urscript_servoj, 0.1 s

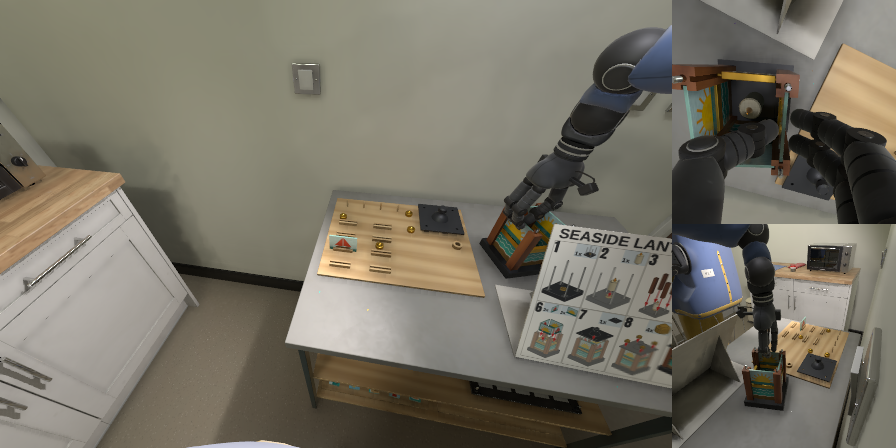R joints 124 40 -126 104 -70 24 33, 766 -275 166, -1 5 -100, -46 89 5, 11, tips 0 -17 176, 15 16 178, -15 16 178. Torso joints 589. Base. Camera 136 20 611, 70 24 -68, 32 -95 -1
servoj([2.1724, 0.6984, -2.2008, 1.8166, -1.2131, 0.4120, 0.5693])
rq_move(237)
set_thumb([0.000, -0.017, 0.176])
set_index([0.015, 0.016, 0.178])
set_middle([-0.015, 0.016, 0.178])
set_torso([0.589])
set_base([0.000, 0.000, 0.0000])

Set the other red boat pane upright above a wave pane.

servoj([2.1965, 0.6903, -2.1902, 1.8122, -1.2300, 0.4456, 0.5483])
rq_move(236)
set_base([0.000, 0.000, -0.0002])
